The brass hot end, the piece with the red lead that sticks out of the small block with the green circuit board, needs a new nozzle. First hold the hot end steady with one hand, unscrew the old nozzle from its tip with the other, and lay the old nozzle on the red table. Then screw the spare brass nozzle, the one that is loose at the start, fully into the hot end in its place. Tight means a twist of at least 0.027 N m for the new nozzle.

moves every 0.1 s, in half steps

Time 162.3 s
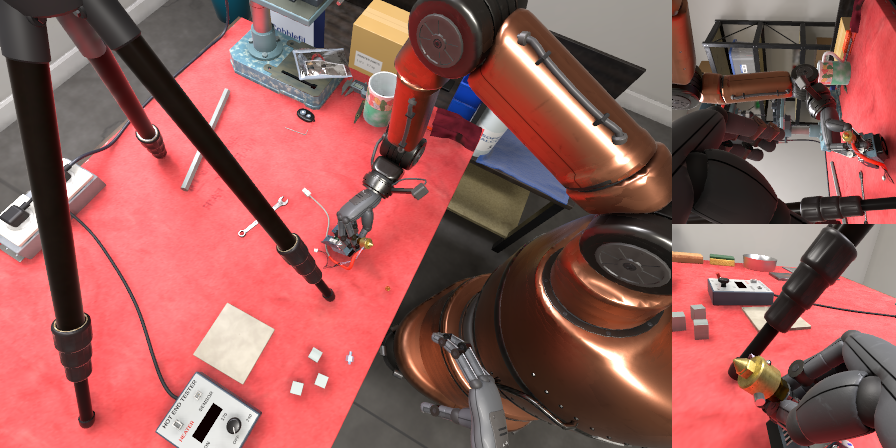C565 R522662310506571430405483474000t513540601i520539604m504538601r492536547e541561339 L544628249445569547476541412080t513510603i518411604m503411605r489410602e631608178

Ri492481488m499489493
Ri492480488
hold
hold
Rt505528481 Li499500500m500506500r500501500
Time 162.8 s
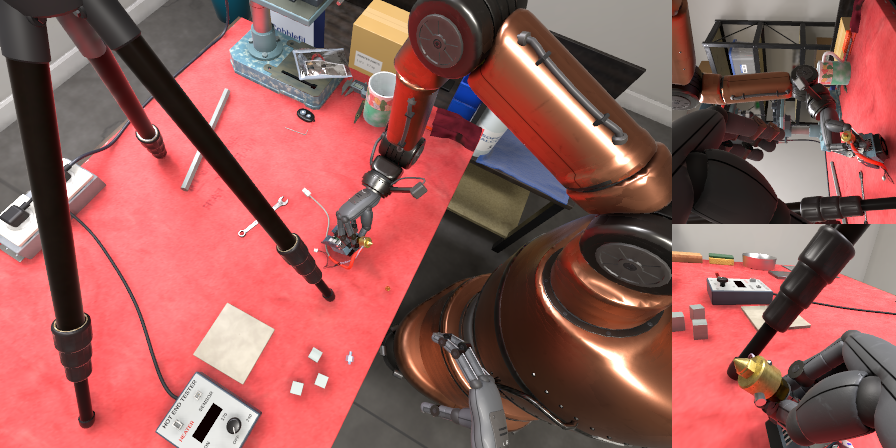C565 R522662310507572430405483474000t513540601i520539604m505537601r492536547e541561338 L544628249445569547476541412080t513510603i518411604m503411605r489410602e631608178

Ri492480487 Li498500500m500528495r500517501
Li496500500m501547477r501544490
Li496500500m502544463r502554465
Rt506528481 Lm502526466r502539456
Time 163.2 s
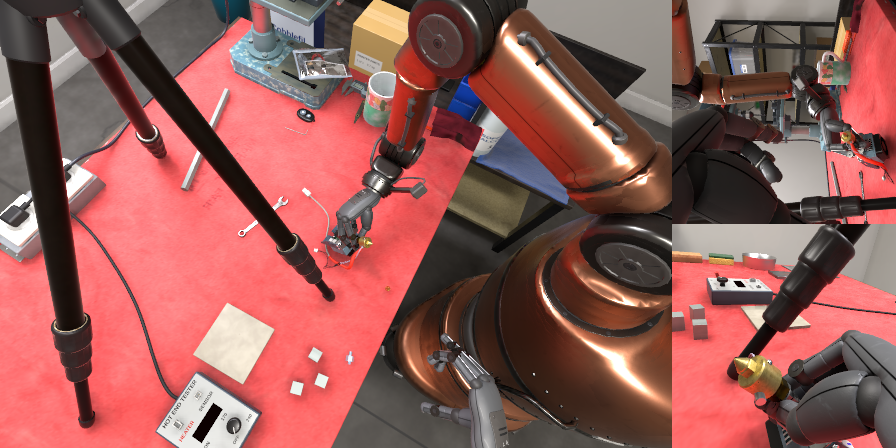C565 R522662310507572431405483474000t513540601i520538604m505537601r492536547e541561338 L544628249445569547476541412065t513510603i514411604m504455586r490452593e631608178

Lm502508480r501515464
Rt505528481i493481488 Lm500502493
Lm500501495r500500494
L500500503500498500500t500495501i500505501r500500497
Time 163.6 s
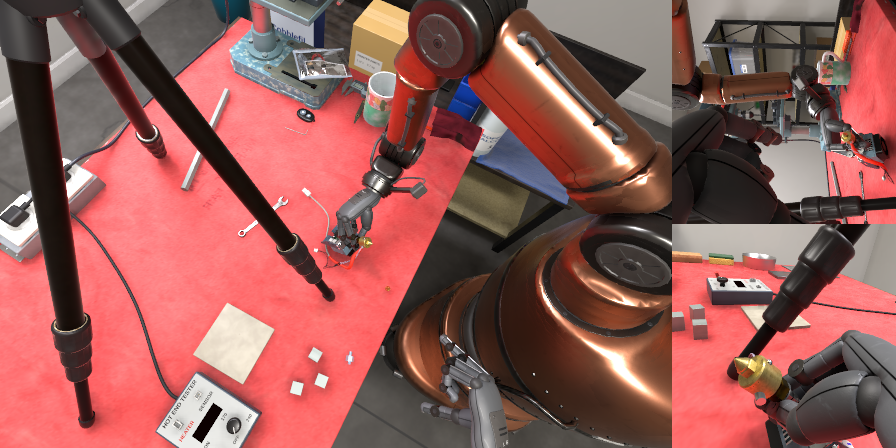C565 R522662310507572431405483474000t513540601i519538604m505537601r492536547e541561338 L544628249445569547476541412060t513511603i513412604m505463566r491467558e631608178

L498504516498486493500t500490499i499511496m500500497
L494508528496472485500t500488495i500512492
Rt506528481i492480487 L492510541496460482500t500487489i500509489
L491514546498456486500t500489487i501508488
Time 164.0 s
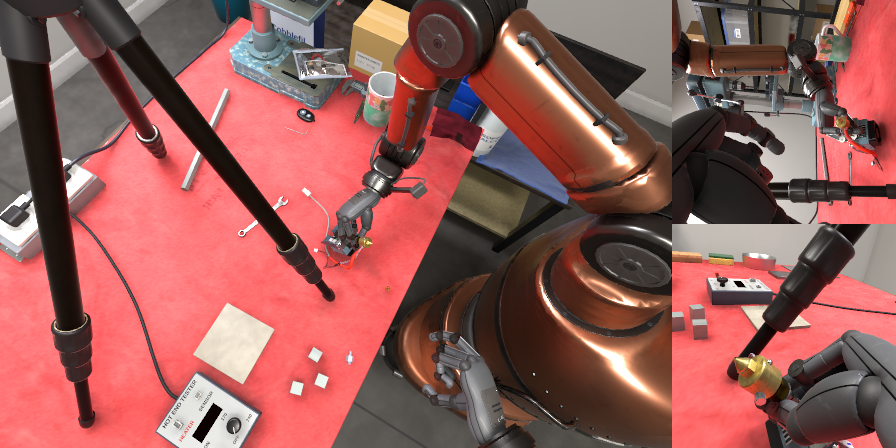C565 R522662310507572431405483474000t513540601i519538604m505537601r492536547e541561338 L542629255444575535496540408040t513497600i513427598m505463562r491467555e630600176

L492516549500456493500t500488491i500510493
L494516550505458496500t500491497i500504499
Ri492479487 L491514553511458505500t500491499i501508498m500500499r500500499e433352575
L487514552517458515500t501496499i501504499m500501500r501500500e432414584
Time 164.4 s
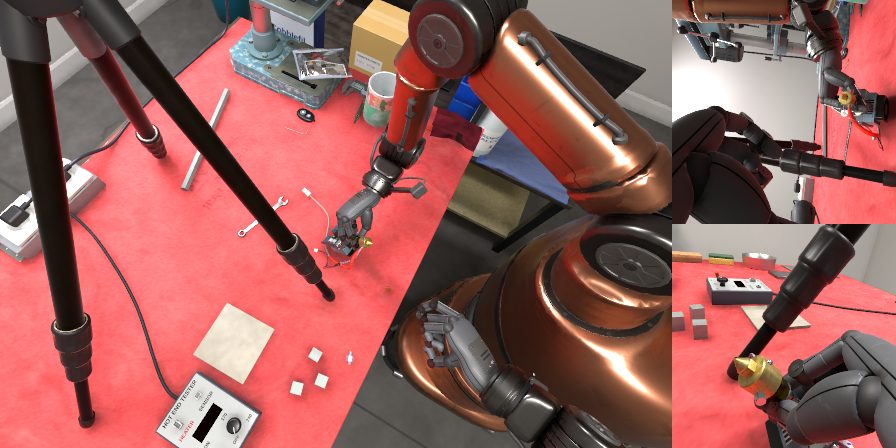C565 R522662310507572430405483474000t513540601i520538604m505537601r492536547e541561338 L540633266437575520525544414024t513485592i513434593m505463562r491467555e619571185

R500498500498500499500t506528482i491479486 L485522551522464524500t501489496i502513494m500500499r500500499e441504561
L486524554528476530500t500503499i500501500r500499500e455578531
L489524556509502531500t500499499i501505499
Rt506529481i491479486 L488520558479530529500t500504501i499495502m500500501r500500501
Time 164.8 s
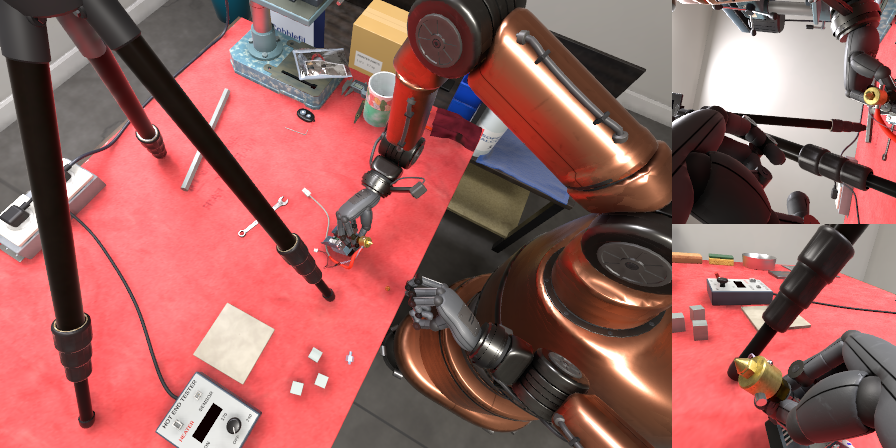C565 R522662310507571430405484474000t513540601i520538604m505537601r492536547e541561339 L537638278421558519527560425017t513482590i514442590m505463561r491466555e609579195

Rm499489493 L485520561463548527500
L485520558460556525500e476498540
Ri491478485 L486520549459560519500e466464567
L484518545459560512500e458432605
